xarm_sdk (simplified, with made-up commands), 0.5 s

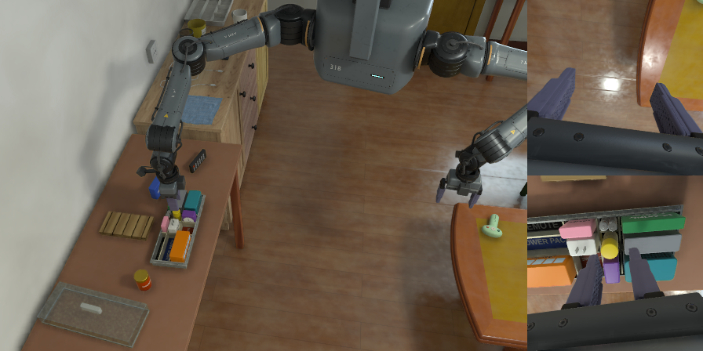R 549 -454 775, 0 0 -100, -93 -36 0, 35. L 188 399 746, 0 0 -100, -14 99 0, 94. Base. Camera 1331 202 1974, -62 -26 -74, -37 93 -2
right.set_servo_cartesian([549.4, -454.4, 775.3, -179.9, 0.1, -69.1])
right.set_gripper_position(319)
left.set_servo_cartesian([188.3, 398.9, 745.9, -179.9, 0.0, -171.8])
left.set_gripper_position(850)
base.move(0.0, 0.0, 0.0)

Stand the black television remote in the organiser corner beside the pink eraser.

right.set_servo_cartesian([424.4, -487.1, 782.5, -180.3, 0.1, -39.9])
right.set_gripper_position(346)
left.set_servo_cartesian([187.1, 398.5, 745.6, -179.9, 0.0, -171.8])
base.move(0.0, -0.1, 0.0)
